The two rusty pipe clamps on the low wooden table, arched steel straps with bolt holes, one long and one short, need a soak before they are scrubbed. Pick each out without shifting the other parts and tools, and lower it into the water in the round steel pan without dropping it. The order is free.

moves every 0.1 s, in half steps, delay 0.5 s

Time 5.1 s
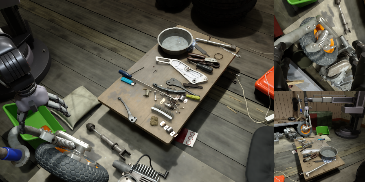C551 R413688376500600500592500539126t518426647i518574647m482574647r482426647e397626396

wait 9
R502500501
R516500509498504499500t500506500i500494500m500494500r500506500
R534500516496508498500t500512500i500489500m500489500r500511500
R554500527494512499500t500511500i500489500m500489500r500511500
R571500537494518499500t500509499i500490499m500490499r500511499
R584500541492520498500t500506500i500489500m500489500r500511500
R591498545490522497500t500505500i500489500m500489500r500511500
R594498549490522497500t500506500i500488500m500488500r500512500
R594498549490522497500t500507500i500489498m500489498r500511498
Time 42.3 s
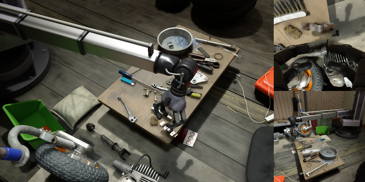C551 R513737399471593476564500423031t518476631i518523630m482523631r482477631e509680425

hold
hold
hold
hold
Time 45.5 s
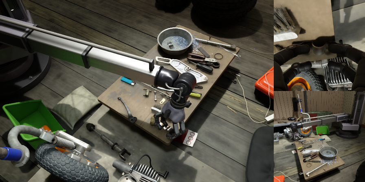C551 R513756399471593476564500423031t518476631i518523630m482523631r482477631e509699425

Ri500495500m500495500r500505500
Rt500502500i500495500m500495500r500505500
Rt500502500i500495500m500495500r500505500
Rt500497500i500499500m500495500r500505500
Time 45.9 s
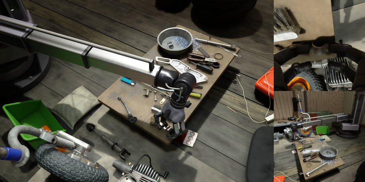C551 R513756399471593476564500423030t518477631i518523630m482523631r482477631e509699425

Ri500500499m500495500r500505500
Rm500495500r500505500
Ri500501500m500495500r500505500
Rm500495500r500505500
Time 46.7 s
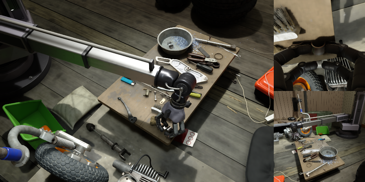C551 R513756399471593476564500423022t518479631i518517630m482512631r482488631e509699425

Rt500508500i500495500m500497499r500502499
Rt500503499i500497499m500497499r500503499
Rt500505498i500492497m500493497r500507497
Rt500507495i500487493m500489493r500511493
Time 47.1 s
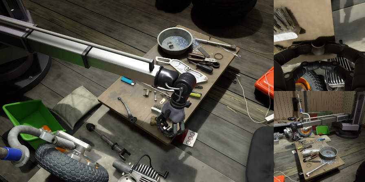C551 R513756399471593476564500423023t518479631i518518630m482507631r482494632e509699425

hold
Rt500509496i500486493m500489494r500512493
hold
Ri500487493
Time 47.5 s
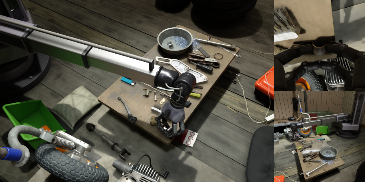C551 R513756399471593476564500423019t518483631i518518632m482507631r482494631e509699425

hold
hold
hold
hold
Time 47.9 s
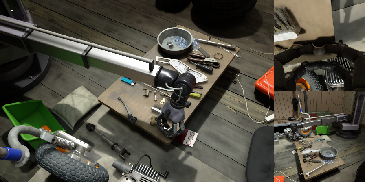C551 R513756399471593476564500423019t518483631i518518631m482506630r482495631e509699425

R500498500
R500492500e500490500
R500476500e500476500
R500460500e502464501
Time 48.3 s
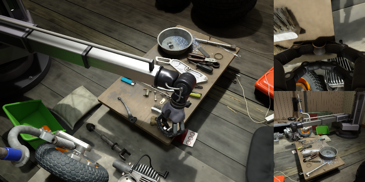C551 R513756399471593476564500423019t518483631i518518631m482506631r482495631e509699425

R500446500e505456503
R500442500e507456504
R500442500e505456503
R500446500e502458501
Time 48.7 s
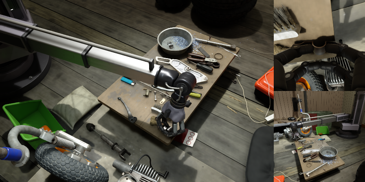C551 R513755399471593476564500423019t518483632i518518631m482506631r482495631e509698425

R500456500e497458496
R500472500e494468494
hold
hold
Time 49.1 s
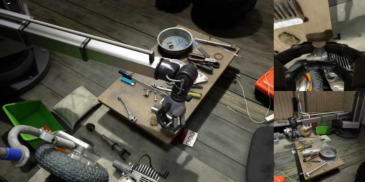C551 R513746399470592475564500423019t518483632i518518631m482506631r482495631e509689425

hold
hold
hold
hold
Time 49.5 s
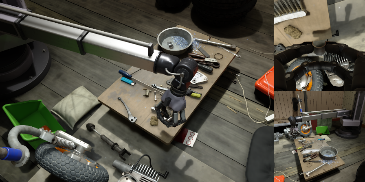C551 R513737399471593476564500423019t518483632i518518631m482506631r482495631e509680425

hold
hold
hold
hold
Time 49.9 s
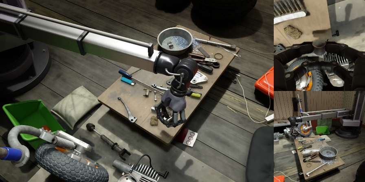C551 R513737399471593476564500423019t518483632i518518631m482506631r482495631e509680425

hold
hold
hold
hold
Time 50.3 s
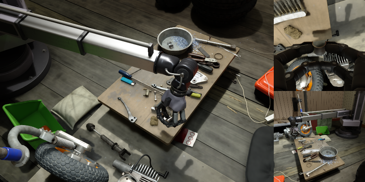C551 R513737399471593476564500423019t518483632i518518631m482506631r482495631e509680425

hold
hold
hold
hold
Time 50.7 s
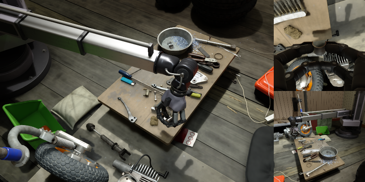C551 R513737399471593476564500423019t518483632i518518631m482506631r482495631e509680425

hold
hold
hold
hold
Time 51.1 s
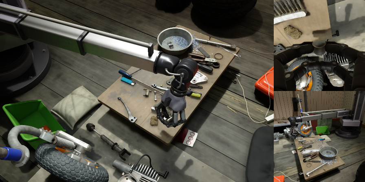C551 R513737399471593476564500423019t518483632i518518631m482506631r482495631e509680425

hold
R501500510500494500500
R504500523500486500500
R508500536500476500500
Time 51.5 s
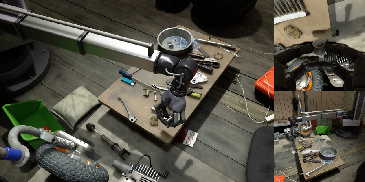C551 R513737399471593476564500423019t518483632i518518631m482506631r482495631e509680425

R509500546500470500500
R510500553501466498500
R513502560503462499500
R513502560503462499500
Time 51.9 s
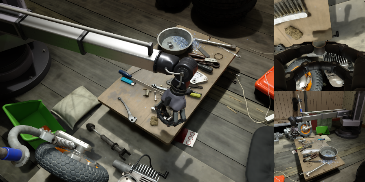C551 R514737400472593475565500424019t518483632i518518631m482506631r482495631e509680426

R512500561501462498500
R512500561501462498500
R513500560502462501500
R516500563502460501500
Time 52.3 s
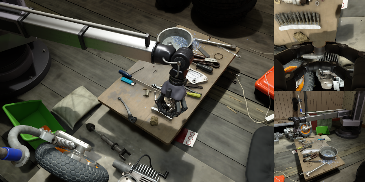C551 R516737411479593470582500443019t518483632i518518631m482506631r482495631e506680437

R514500562503460499500
R513502564503462499500
R512502561501462498500
R513502564501462498500
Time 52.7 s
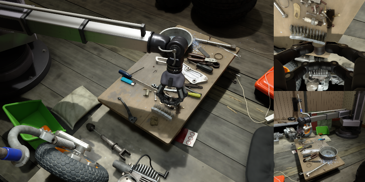C551 R519737424489593466595500469019t518483632i518518631m482506631r482495631e503680452

R513500564502462501500
R514500562502462501500
R513500564502462501500
R514500567503462499500
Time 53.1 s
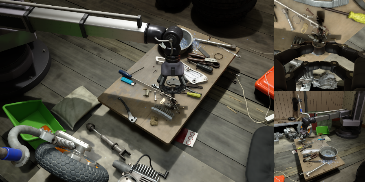C551 R522738436498594465600500494019t518483632i518518631m482506631r482495631e500680465

R513500564503462499500
R513502564502462501500
R513502564502462501500
R514502567502462501500
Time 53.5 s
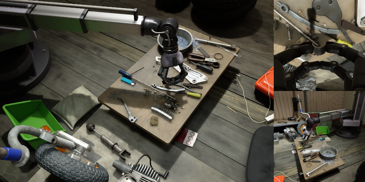C551 R526738452509594467596500527019t518483632i518518631m482506631r482495631e496680477

R511500568502460501500
R512500566502462501500
R511500568502462501500
R512500566502462501500
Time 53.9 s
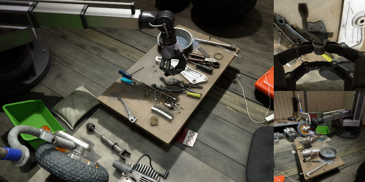C551 R529738466518594472584500554019t518483632i518518631m482506631r482495631e494680487

R512500566502462501500t500509494i500487494
R510500569502462501500
R509500567502462501500
R510500569502462501500
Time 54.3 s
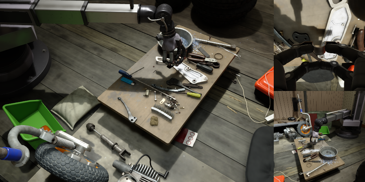C551 R531738480524595478567500574019t518483632i518518631m482506631r482495631e492680497

R511500568502462501500
R509500567499462502500
R508500568499462502500
R508500568502462501500
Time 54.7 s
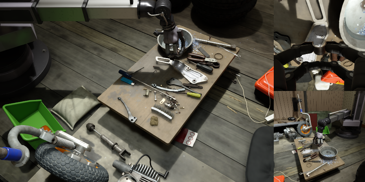C551 R534739497529595487540500592019t518483631i518518632m482506631r482495631e492680506

R508500566502462501500
R508500564501464503500
R507500558501468503500
R504500543500476500500
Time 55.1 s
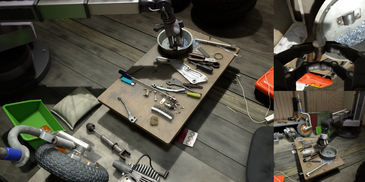C551 R536739512530595496511501599019t518483631i518518632m482506631r482495631e493680515

R502502533500482500500
R500502516500490500500
R500500504
hold
